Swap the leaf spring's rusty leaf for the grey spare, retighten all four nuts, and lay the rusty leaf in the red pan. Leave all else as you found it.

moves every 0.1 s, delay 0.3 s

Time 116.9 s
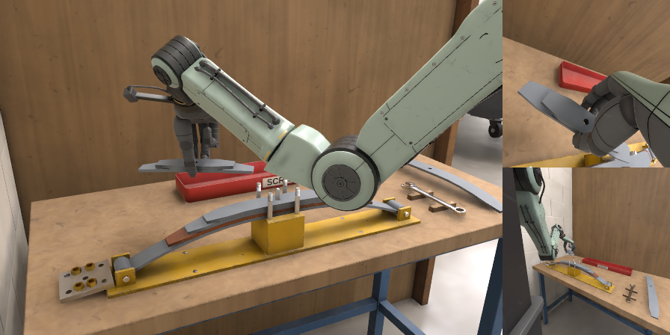C521 R470585477504600500517499599039t519527649i531584650m508585650r486551568e537561412

R489511501500504500500
R495514500
R498514500
R500515500500500501500
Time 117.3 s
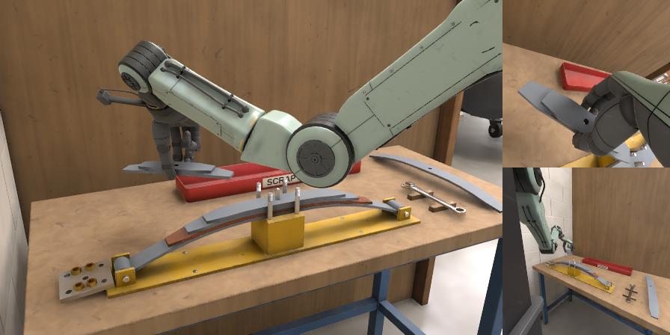C521 R461588478504600499527500596039t519527649i531584650m508585650r486551568e530554414

R501517500
R501522500
R501527499
R501534499
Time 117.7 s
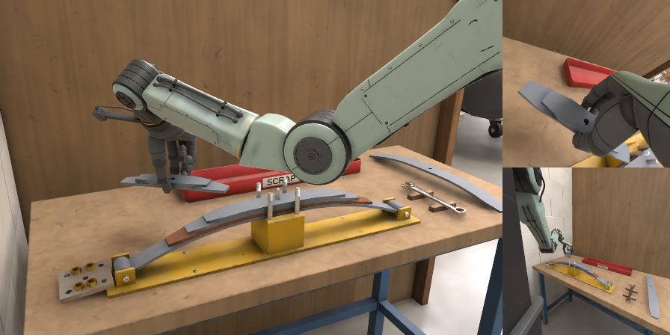C521 R459597478504600499528500596039t519527649i531584650m508585650r486551568e530555414

R501538499
R500534500
R500526500
R500516500
